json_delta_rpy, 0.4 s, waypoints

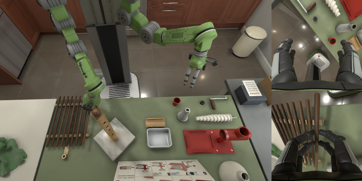R 449 -133 55, -3 -37 -93, 9 93 -37, 7, tips 18 -11 147, 18 12 147, -18 11 147, -18 -12 146. L 401 489 210, 15 13 -98, 71 -71 2, 126, tips 18 74 147, 18 -74 147, -18 -74 147, -18 74 147. Base. Camera 831 125 854, -50 4 -86, 11 99 -2

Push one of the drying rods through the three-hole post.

{"right": {"position": {"x": -25.2, "y": 151.8, "z": 29.0}, "rotation": {"roll": 14.4, "pitch": -6.6, "yaw": -17.9}, "grip": 0.00, "thumb": {"thumb_x": 0.0, "thumb_y": 6.9, "thumb_z": -2.7}, "index": {"index_x": 0.0, "index_y": -9.5, "index_z": -3.6}, "middle": {"middle_x": 0.0, "middle_y": -10.6, "middle_z": -4.3}, "ring": {"ring_x": 0.0, "ring_y": 8.0, "ring_z": -3.1}}, "left": {"position": {"x": 0.2, "y": 0.2, "z": 0.4}, "rotation": {"roll": 0.1, "pitch": 0.0, "yaw": 0.0}}}
